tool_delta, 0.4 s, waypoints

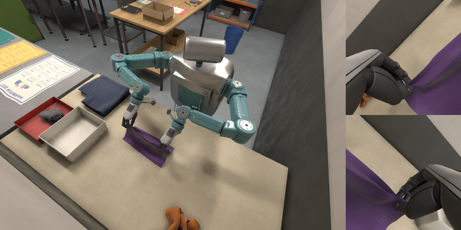R -186 780 521, -9 99 -13, -55 -16 -82, 4, tips 17 41 123, 21 60 125, 4 59 125. L 14 781 388, -8 99 -13, 55 15 82, 3, tips 18 -40 122, 22 -58 125, 5 -60 125. Base. Camera 1684, 6 79 61, 100 -7 0

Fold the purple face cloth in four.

R501527474490501500496t501518492i499485494m500494498 L499473473511500500497t500483493i499513495m500507497 B500500500
